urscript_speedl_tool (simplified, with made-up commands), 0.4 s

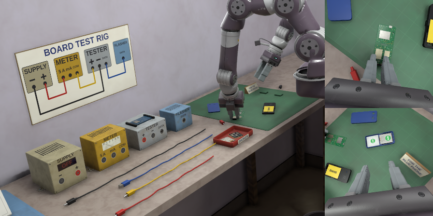R 376 586 1923, -56 82 -9, -14 1 99, 45. L 218 665 1685, 14 89 44, 95 0 -30, 16. Base. Camera 686, -4 33 94, 99 12 0

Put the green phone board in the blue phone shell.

right: speedl(in_tool([0.000, 0.000, 0.000, 0.00, 0.00, 0.00]), a=5)
right: rq_move(133)
left: speedl(in_tool([0.018, -0.001, -0.028, 0.00, 0.00, 0.00]), a=5)
left: rq_move(255)
set_base([0.000, 0.000, 0.000])
